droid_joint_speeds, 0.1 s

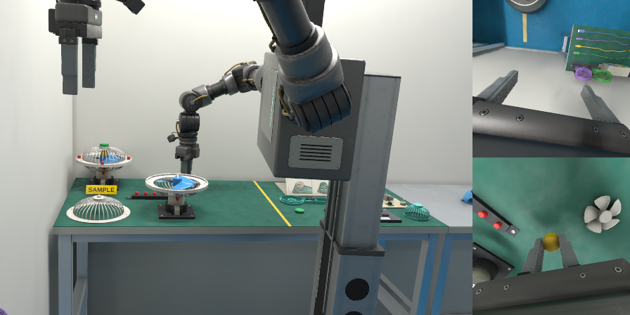R joints 90 85 -117 96 -63 -3 -54, 341 -620 873, 0 0 -100, -43 -90 0, 27. L joints -30 147 40 89 -84 47 126, 497 392 1293, 0 0 -100, 0 100 0, 110. Torso joints 792. Base. Camera 300 1204 1368, -8 -97 -22, -100 6 7

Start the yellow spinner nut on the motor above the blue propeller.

[0.27, 0.00, 0.30, 0.68, -0.61, -0.13, -0.77, 0.99, 0.01, -0.02, 0.00, 0.01, 0.00, 0.00, -0.01, 0.00, 0.000, 0.000, 0.000, 0.00]
